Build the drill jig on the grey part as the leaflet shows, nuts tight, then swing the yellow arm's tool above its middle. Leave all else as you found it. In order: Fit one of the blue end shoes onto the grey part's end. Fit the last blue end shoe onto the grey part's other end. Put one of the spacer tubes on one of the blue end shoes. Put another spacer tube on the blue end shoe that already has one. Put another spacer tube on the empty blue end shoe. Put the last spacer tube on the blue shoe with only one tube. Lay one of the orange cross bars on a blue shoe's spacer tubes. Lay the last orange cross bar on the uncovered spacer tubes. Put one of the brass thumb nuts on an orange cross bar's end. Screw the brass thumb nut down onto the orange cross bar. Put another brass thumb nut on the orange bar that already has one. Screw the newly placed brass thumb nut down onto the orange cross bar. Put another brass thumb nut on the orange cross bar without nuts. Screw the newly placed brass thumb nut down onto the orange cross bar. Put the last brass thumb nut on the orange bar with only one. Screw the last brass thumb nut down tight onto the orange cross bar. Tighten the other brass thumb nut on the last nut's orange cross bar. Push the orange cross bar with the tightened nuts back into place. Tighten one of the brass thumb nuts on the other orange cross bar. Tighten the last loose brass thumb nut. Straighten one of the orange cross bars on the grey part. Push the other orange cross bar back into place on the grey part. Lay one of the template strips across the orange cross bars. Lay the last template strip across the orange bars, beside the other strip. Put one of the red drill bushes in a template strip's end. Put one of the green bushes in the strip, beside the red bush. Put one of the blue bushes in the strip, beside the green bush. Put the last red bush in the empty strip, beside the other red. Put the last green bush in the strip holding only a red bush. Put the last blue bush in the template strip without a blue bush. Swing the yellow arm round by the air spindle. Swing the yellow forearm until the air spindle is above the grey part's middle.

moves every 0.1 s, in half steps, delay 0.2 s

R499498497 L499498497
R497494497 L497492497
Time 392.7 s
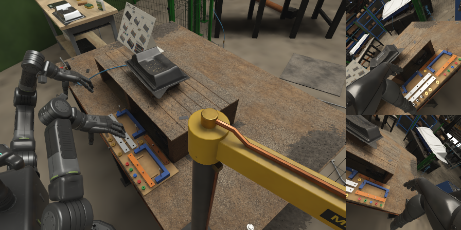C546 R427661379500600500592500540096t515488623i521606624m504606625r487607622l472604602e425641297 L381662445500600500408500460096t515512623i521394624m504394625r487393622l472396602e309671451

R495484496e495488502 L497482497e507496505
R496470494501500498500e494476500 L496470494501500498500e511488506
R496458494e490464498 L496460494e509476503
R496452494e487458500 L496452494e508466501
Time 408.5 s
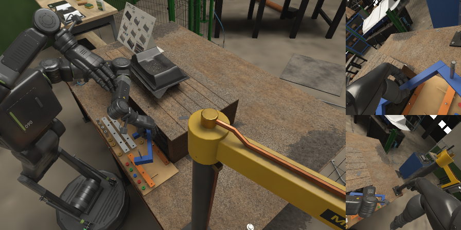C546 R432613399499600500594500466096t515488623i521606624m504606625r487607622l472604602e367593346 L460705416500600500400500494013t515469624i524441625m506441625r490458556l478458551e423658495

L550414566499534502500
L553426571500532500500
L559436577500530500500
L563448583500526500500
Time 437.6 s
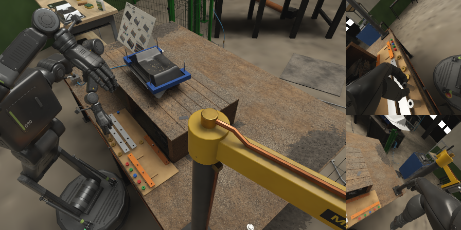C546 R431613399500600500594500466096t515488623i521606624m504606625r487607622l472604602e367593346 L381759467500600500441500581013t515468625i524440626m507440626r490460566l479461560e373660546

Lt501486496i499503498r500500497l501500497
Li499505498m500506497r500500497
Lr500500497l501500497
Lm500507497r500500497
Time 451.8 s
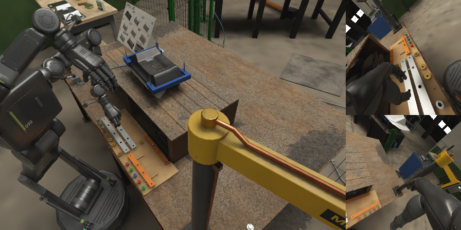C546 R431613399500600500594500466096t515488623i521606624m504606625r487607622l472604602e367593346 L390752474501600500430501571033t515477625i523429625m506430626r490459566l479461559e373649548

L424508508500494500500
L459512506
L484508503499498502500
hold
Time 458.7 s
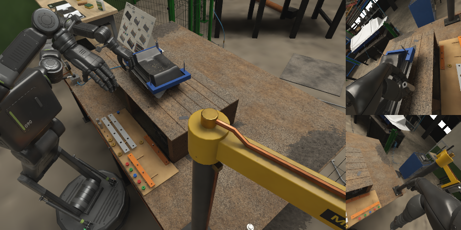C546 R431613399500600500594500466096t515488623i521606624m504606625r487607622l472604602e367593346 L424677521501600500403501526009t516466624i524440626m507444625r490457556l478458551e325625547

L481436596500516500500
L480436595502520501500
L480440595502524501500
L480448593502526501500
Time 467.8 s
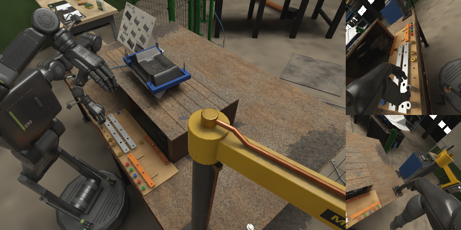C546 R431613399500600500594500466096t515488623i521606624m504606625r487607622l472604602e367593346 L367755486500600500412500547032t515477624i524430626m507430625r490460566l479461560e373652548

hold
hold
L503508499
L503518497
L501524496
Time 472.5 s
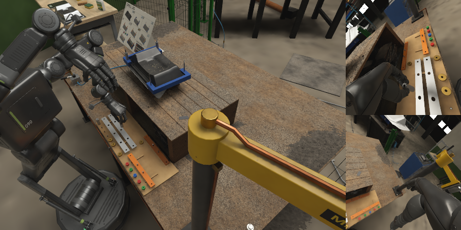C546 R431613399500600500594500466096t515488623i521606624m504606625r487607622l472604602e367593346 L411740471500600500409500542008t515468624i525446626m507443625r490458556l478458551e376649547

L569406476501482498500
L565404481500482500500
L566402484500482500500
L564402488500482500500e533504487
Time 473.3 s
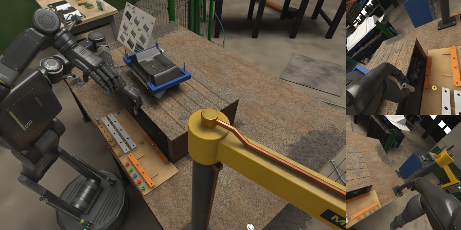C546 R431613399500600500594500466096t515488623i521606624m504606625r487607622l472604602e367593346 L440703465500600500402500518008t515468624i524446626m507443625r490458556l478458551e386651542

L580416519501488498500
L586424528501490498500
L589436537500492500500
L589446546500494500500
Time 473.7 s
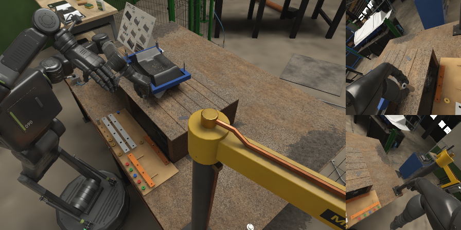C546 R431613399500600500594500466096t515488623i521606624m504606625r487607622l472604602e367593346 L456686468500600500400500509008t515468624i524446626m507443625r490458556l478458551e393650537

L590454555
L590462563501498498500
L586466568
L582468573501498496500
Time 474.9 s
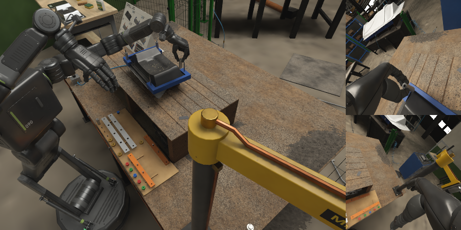C546 R432613399499600500594500466096t515488623i521606624m504606625r487607622l472604602e367593345 L504660512499600500400499496009t516468624i524445626m507443625r490458556l478458551e410642521

L504502529503492499500
Lt502490497i498509496m499503499
hold
Lm500502499
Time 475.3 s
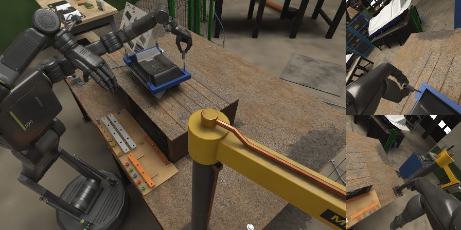C546 R432613399499600500594500466096t515488623i521606624m504606625r487607622l472604602e367593345 L507658522500600500401500489009t516468624i524445626m507444625r490458556l478458551e411640519

Lt501489497
hold
hold
L494494500
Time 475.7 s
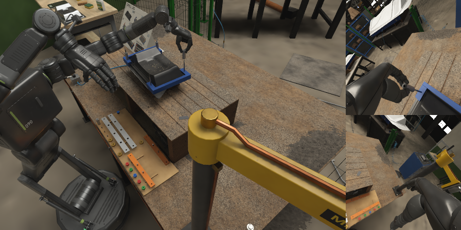C546 R431613399499600500594500466096t515488623i521606624m504606625r487607622l472604602e367593345 L507658522500600501401500489009t515468624i524445626m506443625r490458556l478458551e411640520

hold
hold
hold
hold
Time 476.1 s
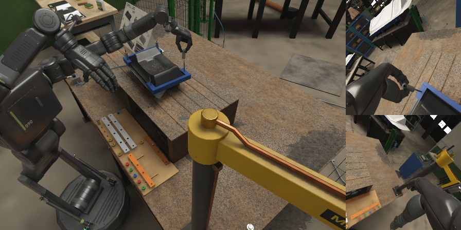C546 R431613399499600500594500466096t515488623i521606624m504606625r487607622l472604602e367593345 L506658522500600501401500489009t515468624i524445626m506443625r490458556l478458551e411640520

L495502496501500498500
L496506494503500497500
L495508496504500495500
L497508497
L497508497501500496500
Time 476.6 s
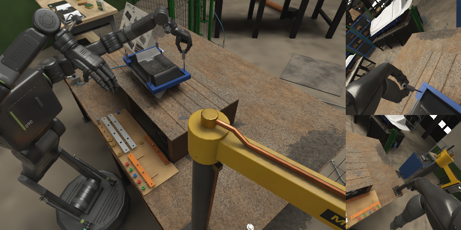C546 R432613399499600500594500466096t515488623i521606624m504606625r487607622l472604602e367593345 L506659521502600502401502489009t515468624i524445626m506443625r490458556l478458551e409641521

L497508497501500498500
L496508499
L496508499
hold
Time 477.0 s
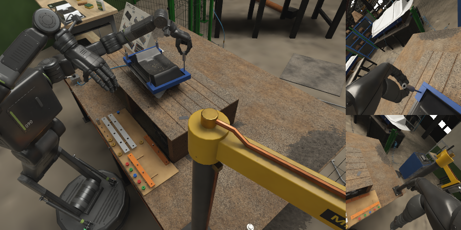C546 R432613399499600500594500466096t515488623i521606624m504606625r487607622l472604602e367593345 L507662521503600503401503489009t515468624i524445626m506443625r490458556l478458551e408643523

hold
hold
L496518499
L496538499
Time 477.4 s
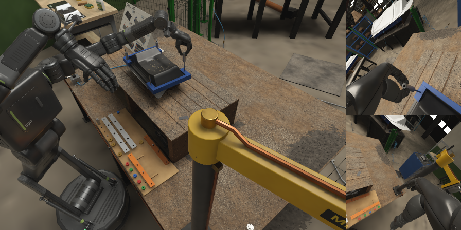C546 R432613399499600500594500466096t515488623i521606624m504606625r487607622l472604602e367593345 L507662521503600503401503489009t515468624i524445626m506443625r490458556l478458551e408643523

L496550499
L496548499
L496546499
L496542499
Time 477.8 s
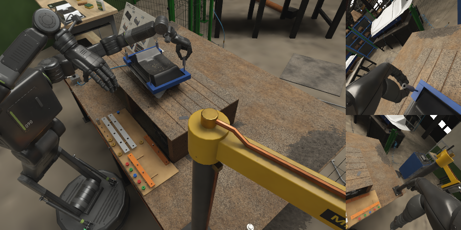C546 R432613399499600500594500466096t515488623i521606624m504606625r487607622l472604602e367593345 L506672521503600503401503489009t515468624i524445626m506443625r490458556l478458551e406647525

L496532499
L496522499
L496510499
hold
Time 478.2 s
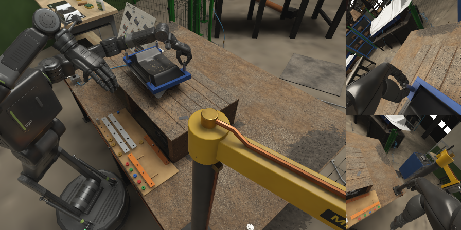C546 R432613399499600500594500466096t515488623i521606624m504606625r487607622l472604602e367593345 L506679521503600503401503489009t515468624i524445626m506443625r490458556l478458551e405650527

hold
Lt502493498i499507497
Lt501498500i500502500m500501500
Lt500501500i500499500m500499500
Lt500501500i499499500m500498500
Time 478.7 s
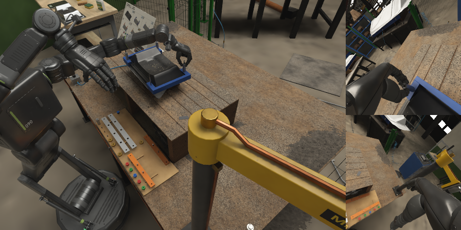C546 R432613399499600500594500466096t515488623i521606624m504606625r487607622l472604602e367593345 L506680521503600503401503489009t515468624i524446626m506443625r490458556l478458551e405651527

Lt500502500i499498500m500498500
Lt500502500i499498500m500497500
Lt500505500i500493500m500493500r500501501l500501501
Lt500509500i500486499m500489500r501503503
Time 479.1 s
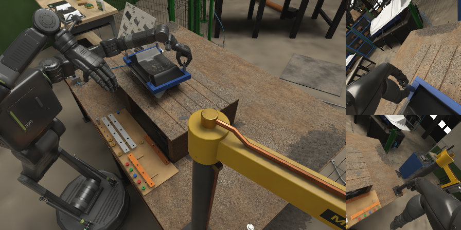C546 R432613399499600500594500466096t515488623i521606624m504606625r487607622l472604602e367593345 L506680521503600503401503489014t515471625i524443626m506441625r490458556l478458551e405650527

Lt500506500i500488499r500502506l501502505
Lt500502500i500493500l501501504
Lm500499500r500500503l501501506
Lr500500502
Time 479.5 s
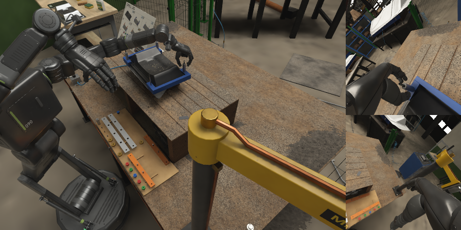C546 R431613399499600500594500466096t515488623i521606624m504606625r487607622l472604602e367593345 L506680521503600503401503489033t515478625i523430625m506430625r490460561l478460554e405651527

Lt500499500i500501500r500500502l500501503
Lr500500502
Lr500500502l500500501
L496494499
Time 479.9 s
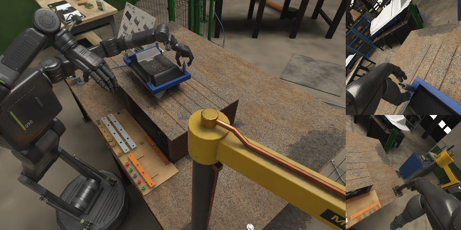C546 R432613399499600500594500466096t515488623i521606624m504606625r487607622l472604602e367593345 L506680521503600503401503489032t515477625i523430626m507430625r490460565l478461559e405651527

L496486499
L497462497r500500501
L496438494
L489432485500502500500
L478442468500506500500
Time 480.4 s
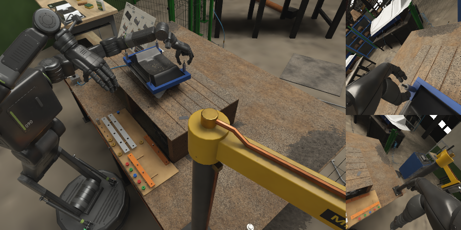C546 R432613399499600500594500466096t515488623i521606624m504606625r487607622l472604602e367593345 L506674521503600503401503489032t515477625i523430626m507430625r490460566l478461560e406649526

L460468440500510500500
L443490417500514500500e472502530
L432512406500514500500e466504534
L429524405499514502500
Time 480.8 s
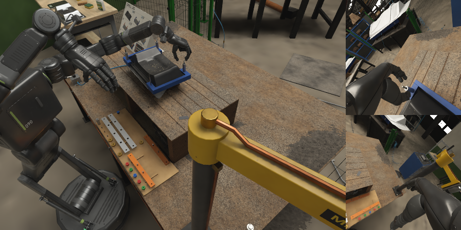C546 R432613399499600500594500466096t515488623i521606624m504606625r487607622l472604602e367593345 L500667511504600503400504495032t515477625i523430626m507430625r490460566l478461560e403647529

L430532408499512502500
L429536410499512502500
L428538411499510502500
L425542414499508504500
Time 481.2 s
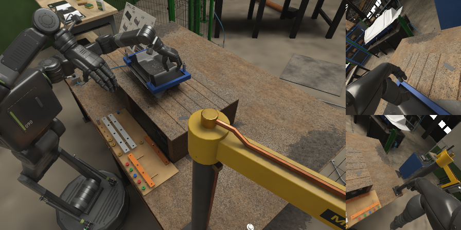C546 R431613399499600500594500466096t515488623i521606624m504606625r487607622l472604602e367593346 L486673492504600503400504504032t515477625i523430626m507430625r490460566l478461560e397649534

L421542419
L419544425497504501500
L415548430
L415552436
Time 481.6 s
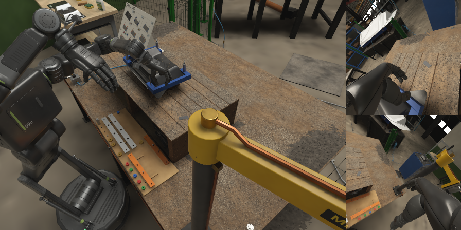C546 R432613399499600500594501466096t515488623i521606624m504606625r487607622l472604602e367593346 L471682476503600502400503508032t515477625i523430626m507430625r490460566l478461560e395651536

L415560443499500502500
L417566454
L418572463
L419578472499502502500
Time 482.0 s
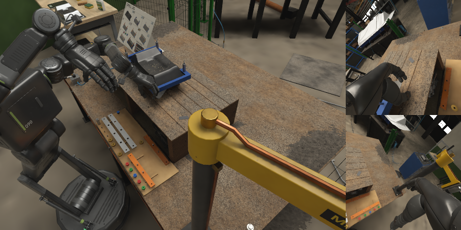C546 R431613399499600500594500466096t515488623i521606624m504606625r487607622l472604602e367593346 L454694465503600502400503509032t515477625i523430626m507430625r490460566l478461560e393653537

L421584483499504502500
L426588494499504502500
L427590501499506502500
L431592506499506502500
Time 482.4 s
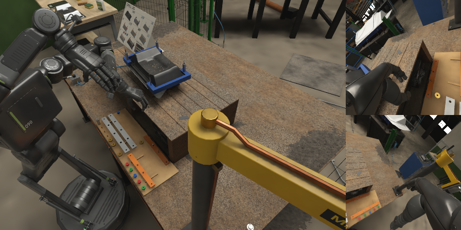C546 R431613399499600500594500466096t515488623i521606624m504606625r487607622l472604602e367593346 L438711461502600501401502510032t515477625i523430626m507430625r490460566l478461560e390656539

L431590513499506502500
L431590519499506502500
L429588525500506500500
L427584528500506500500
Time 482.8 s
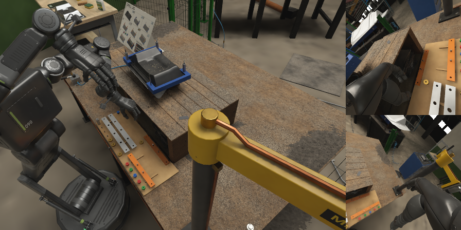C546 R431613399499600500594500466096t515488623i521606624m504606625r487607622l472604602e367593346 L424730464501600501401501515032t515477625i523430626m507430625r490460566l478461560e385659541

L424578533500506500500
L417572539502506501500
L412558542502506501500
L407546544499504502500
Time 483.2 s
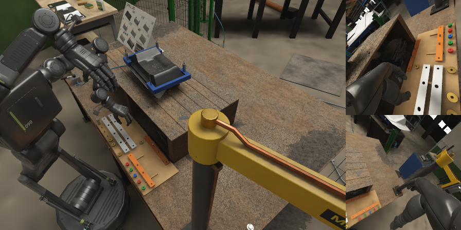C546 R431613399499600500594500466096t515488623i521606624m504606625r487607622l472604602e367593346 L409747471501600501402501519032t515477625i523430626m507430625r490460566l478461560e380660544

L399532548
L396518549500502500500
L395504548
L396494549500500500500
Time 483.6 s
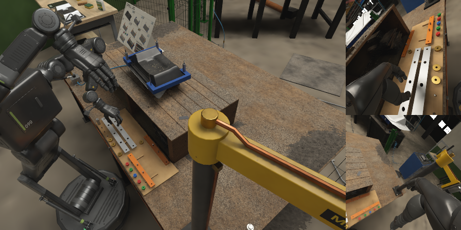C546 R431613399500600500594500466096t515488623i521606624m504606625r487607622l472604602e367593346 L389754481500600500402500521032t515477625i523430626m507430625r490460566l478461560e375657546

L397488547499498502500
L400488546
L420498536500498500500
L444510524
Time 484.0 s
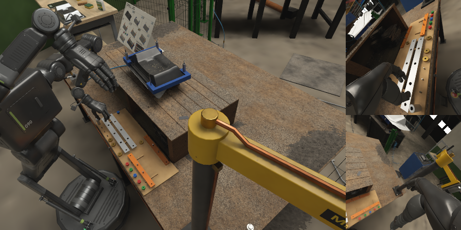C546 R431612399500600500594500466096t515488623i521606624m504606625r487607622l472604602e367593346 L368753491500600500402500520032t515477625i523430626m507430625r490460566l478461560e372653548

L473510509
L490504503
hold
hold
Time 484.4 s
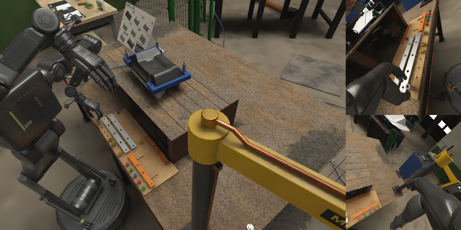C546 R431612399500600500594500466096t515488623i521606624m504606625r487607622l472604602e367593346 L360754494501600500402501520032t515477625i523430626m507430625r490460566l478461560e371656548

hold
hold
L503500497
L505500498
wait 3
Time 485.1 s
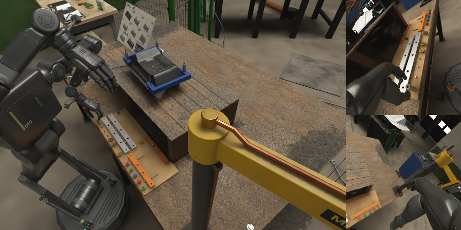C546 R431612399500600500594500466096t515488623i521606624m504606625r487607622l472604602e367593346 L361755494500600500402500520032t515477625i523430626m507430625r490460566l478461560e371656548

L501508498
L501518498501500503500
L501524498
L501520498
L501512498
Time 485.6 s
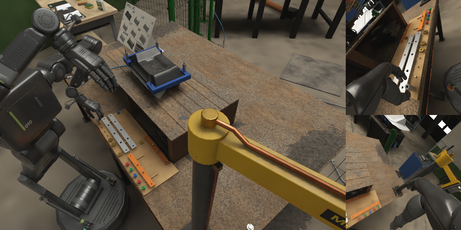C546 R431612399500600500594500466096t515488623i521606624m504606625r487607622l472604602e367593346 L361757494499600500402499520032t515477625i523430626m507430625r490460566l478461560e371659547

hold
hold
hold
Lt500494500i500506500m500505500
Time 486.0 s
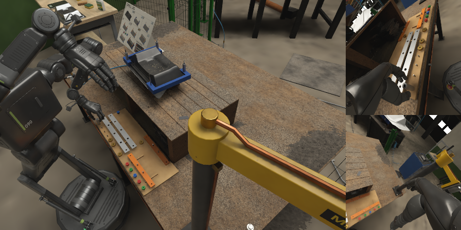C546 R431612399500600500594500466096t515488623i521606624m504606625r487607622l472604602e367593346 L361760494499600500402499520032t515477625i523430626m507430625r490460566l478461560e371660547

hold
Lt500494500i500506500m500505500
Lt500495500i500507500m500505500
Lt500495500i500506500m500505500
Lt500495500i500507500m500505500
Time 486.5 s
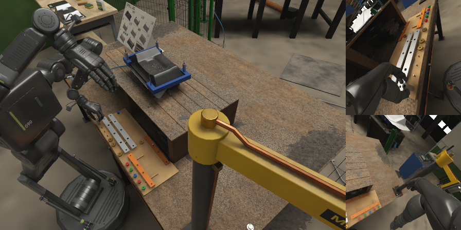C546 R431612399500600500594500466096t515488623i521606624m504606625r487607622l472604602e367593346 L361760494499600500402499520018t515470625i524438626m506436625r490460566l478461560e371660547

Lt500499500i500502500m500505500
Li500501499m500505500
Lt501496499i500504499m500501500
Lt501489497i499507498m500501498r500499499l500500499
